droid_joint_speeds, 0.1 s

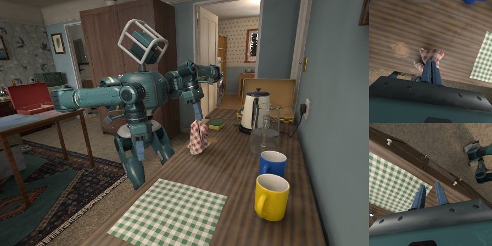R joints 101 50 -93 81 -84 95 -38, 530 -313 108, 1 0 -100, -94 35 -1, 25. L joints 104 7 -86 79 86 -100 95, 508 -7 170, 25 11 -96, 42 -91 0, 1. Torso joints 321. Base. Camera 1073 -568 413, -73 61 -32, 65 76 -4

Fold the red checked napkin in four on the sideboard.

[0.00, 0.00, 0.00, 0.00, 0.00, 0.00, 0.00, 0.78, -0.10, 0.03, -0.04, 0.08, -0.08, 0.07, 0.06, 1.00, 0.000, 0.000, 0.000, 0.00]
